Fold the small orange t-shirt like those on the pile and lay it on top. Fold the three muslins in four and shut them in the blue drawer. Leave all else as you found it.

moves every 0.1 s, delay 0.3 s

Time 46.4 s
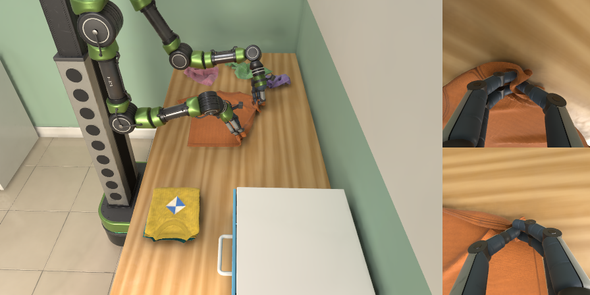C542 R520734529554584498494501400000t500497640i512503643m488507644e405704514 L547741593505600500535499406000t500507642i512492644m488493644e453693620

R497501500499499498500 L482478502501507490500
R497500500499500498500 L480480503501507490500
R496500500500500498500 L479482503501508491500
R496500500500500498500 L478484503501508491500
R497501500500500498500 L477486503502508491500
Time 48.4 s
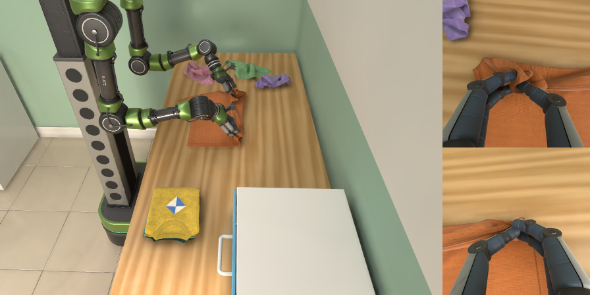C542 R516736529563578498496500400000t500498640i512503643m488507644e395703515 L515730597557582498492503400000t500507642i512492644m488493644e402704626

hold
L497502500
L499500500500500499500
L499500500
hold
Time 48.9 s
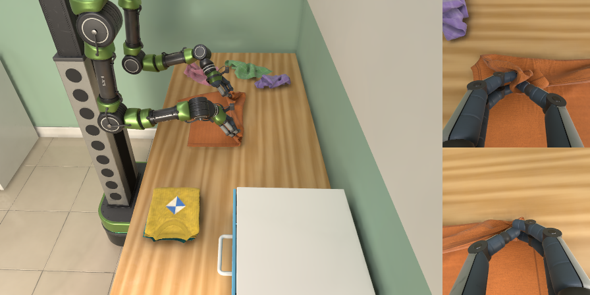C542 R516736529564577498496500400000t500498640i512503643m488507644e394703515 L511734598562578497487507401000t500507642i512492644m488493644e394703627

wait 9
R499501500500500498500 L499500501501500499500
R498502500500500496500 L498502501501501497500
R497504500500500494500 L497505500502502494500
R496505500499500491500 L496507500502503492500
R496506501499500489500 L497508500503503490500
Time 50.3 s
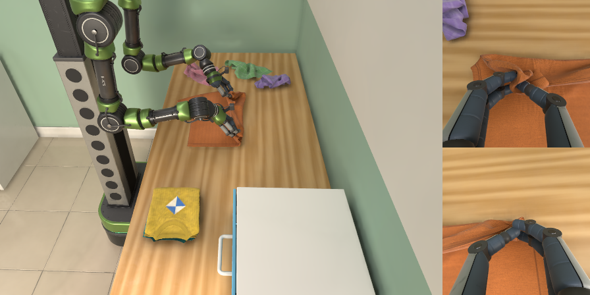C542 R516736529565576498496500400000t500498640i512503643m488507644e394703515 L511734598563578498487507401000t500507642i512492644m488493644e394702627

R495507501499500488500 L497508500503503490500
R496507500500500488500 L497509500503504489500
R495507500500500489500 L497508500503504490500
R496505499500500491500 L497507500503503491500
R497504499500500493500m500487494 L498505500502502494500i500513495
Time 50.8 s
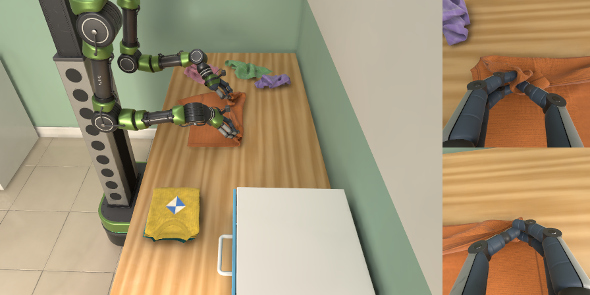C542 R515738529573568497496500400000t500498640i512503643m488507644e388702515 L511737598571571498485512402000t500507642i512492644m488493644e389701628

R498502498t500502499i500499499m500495498 L498503499501501496500t500494497i500505498m500504498
R499501498t500485503i500515502m500511501 L498501498t500511502i500489501m500488501
R499500497t500473505i500526503m500520502 Lt500523503i500479502m500478502
R499500496t500474505m500524502 L499500498t500526503i500477502m500476502
R499499496t500482502i500517501m500516501 L499500497t500517502i500484501m500484501
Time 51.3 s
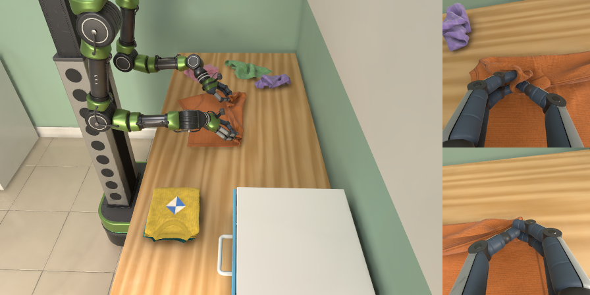C542 R514740529581559497497500400000t500498640i512503643m488507645e383701515 L510739598578563497483517403000t500507642i512492645m488493644e384700628

R499499496 L499500497i500493500m500493500
R499499496t500497500 L499500497
R499500496i500501500 L499500497
R499500496 L499500497
R500500495 L499500497
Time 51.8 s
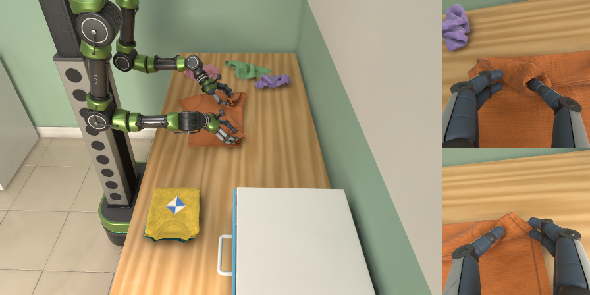C542 R514740528581558497497500400043t500469645i512529646m488530646e382701516 L510740597578562497483517403045t500531646i512470647m488469646e384700629

R500499495 L499500497
R500499496 L499500497
R499499496
R499499496 L499500498
hold
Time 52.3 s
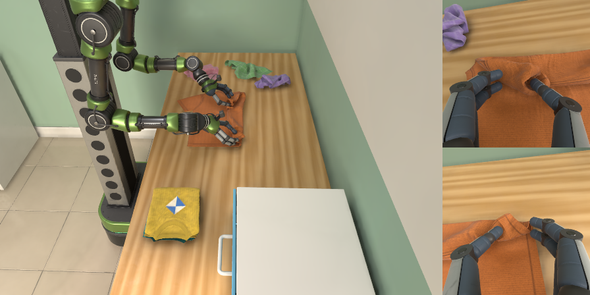C542 R514740526581558497497500400045t500468645i512530646m488531646e383701516 L510740596578562497483517403045t500532646i512469646m488469646e384700629

hold
hold
hold
R497496500500500502500 L497495499500500501500t500502500i500498500m500498500
R495492500500500504500 L494489498500500503500
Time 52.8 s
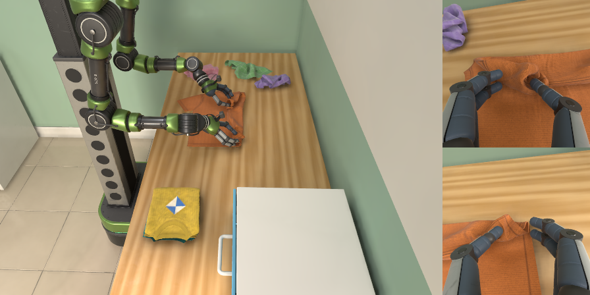C542 R514740524581558498497500400045t500468645i512530646m488531646e383701517 L510740595578562497483517403045t500532646i512469646m488469646e384700630

R494485501500500508500 L492480497500499506500t500502500i500498500
R493481502500500512500 L491473497499498509500
R495477502501501515500 L493470497498497512500
R497477502501501517500 L495471498497496515500
R500478501501502517500 L497474498496495516500
R502480502501501517500 L498477498496494516500
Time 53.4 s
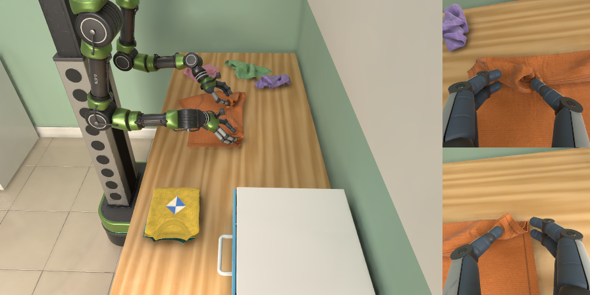C542 R512736525577564498497500400045t500468645i512530646m488531646e383701517 L507735594575566497482516403049t500534646i512468646m488468646e385700630

R503482502501502517500 L499482499496494516500
R504484502501501516500 L499486499497495516500
R503488501501501513500 L499491499497496513500
R503492501501501509500 L500494499498497509500
hold
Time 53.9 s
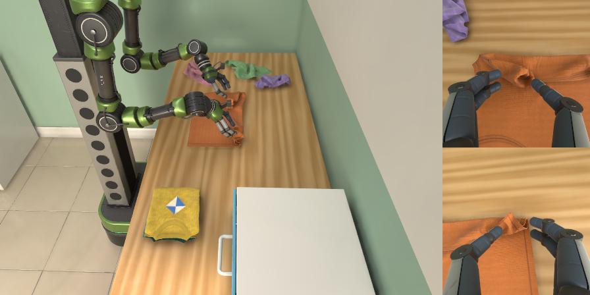C542 R512728526559581498495501400045t500468645i512530646m488531646e394703515 L506725593559581498487508401049t500534646i512467646m488467646e394702628

R500497501500500503500
hold
hold
hold
hold
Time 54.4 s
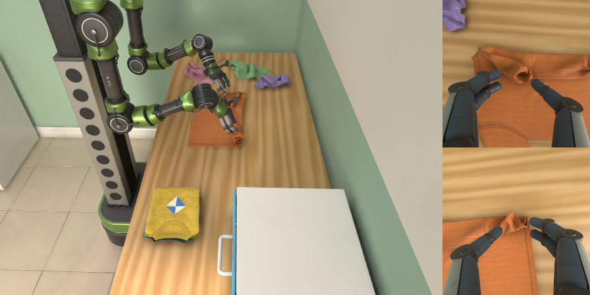C542 R513725526548588498493501400045t500468645i512530646m488531646e403704515 L506723593548588498490503401049t500534646i512467646m488467646e401703626

hold
R500500500500500501500t500504500i500497500m500496500 L501500499500500501500t500496500i500504500m500504500
R502500501501500502500t500512500i500489500m500489500 L503500499500499503500t500488500i500512500m500511500
R505500501501501506500i500489500m500488500 L508500498500499506500t500488500m500511500
R509500502501501509500t500511500i500489500m500488500 L513501497500498510500t500488500i500512500m500511500
R513502504501502512500t500503499i500498500m500498500 L519502496499497513500t500494500i500505500m500506500
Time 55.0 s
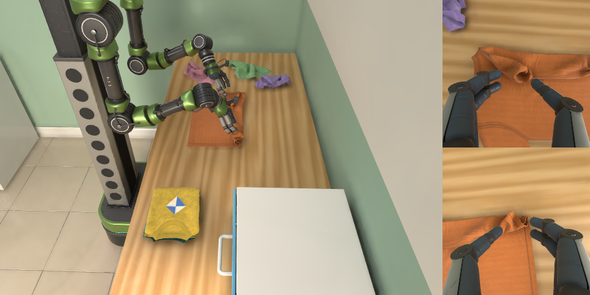C542 R513725526547588498494501400044t500469645i512530646m488530646e404704515 L506723593548588498490503401048t500533646i512468646m488468646e401703626

R516503505501502514500t500510497i500493498m500493498 L522504495499496515500t500495500i500505500m500504500
R519505505501502516500t500501500i500499500m500499500 L524506494499496515500i500504500m500504500
R521506506501502516500t500507498i500494499m500493499 L525508494500496516500t500495498i500503499m500502499
R523507506501502516500t500498502i500500501m500500501 L525509494500496516500t500499500i500502500m500502500
R524509506501502516500t500502500i500498500m500498500 L526511494499496516500t500496499i500502500m500502500
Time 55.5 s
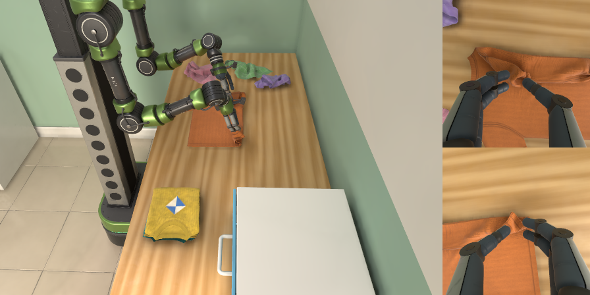C542 R517726527535594499492502400018t500483644i512518646m488518646e415703514 L512724591535594499493502400020t500519646i512481646m488481646e414704624

R527512507501501514500t500497502i500501501m500502501 L527515493499496514500t500494498i500505499m500504499
R529516508501501511500 L528520493499495511500t500501500i500500501m500501500
R524521507500500508500 L523525494500495508500t500503501i500499500
R516524505500500505500 L516527496500496505500m500499501
R508522502 L507522498i500499500
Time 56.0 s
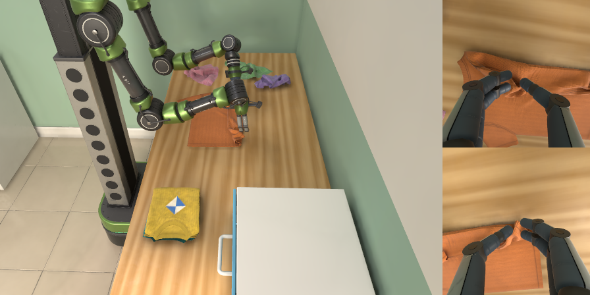C542 R527730530513599500489501401012t500486645i512515646m488514646e434699514 L522729588513599500499500400011t500513644i512486646m488485646e434701620

R502516501 L502516500
R498509500 L497508501
R494504499 L494504501
R490501499 L488501502
R486499498 L483500503
